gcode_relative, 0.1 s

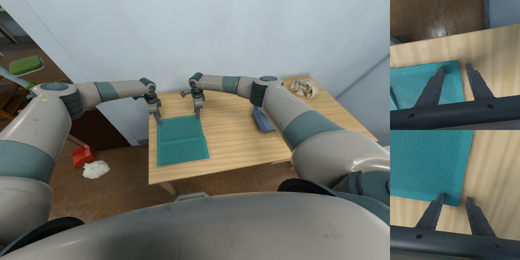R 691 -110 824, -4 0 -100, 100 2 -4, 49. L 687 149 824, -5 0 -100, 100 2 -5, 48. Base. Head -9 57. Camera 127 -10 1524, 53 -8 -84, -15 -99 0

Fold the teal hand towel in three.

T1 G91 G1 X-0.1 Y-0.5 Z-1.9
T2 G91 G1 X-0.2 Y-0.1 Z-2.0
